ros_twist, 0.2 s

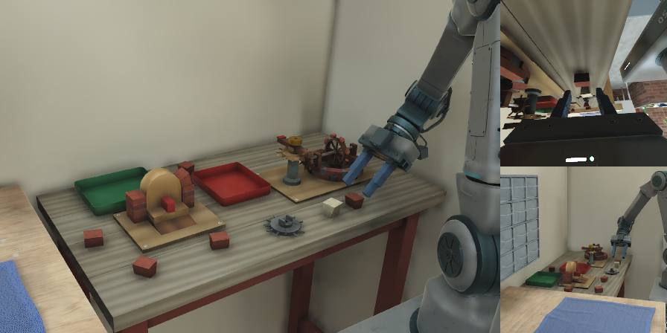R 368 -38 48, -1 70 -71, -100 -1 0, 47. Camera -276 634 497, 76 -49 -42, -52 -85 4

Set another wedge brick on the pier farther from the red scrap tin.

twist: {linear: {x: 0.000, y: 0.000, z: -0.076}, angular: {x: 0.00, y: 0.00, z: 0.00}}
gripper: {position: 0.047}
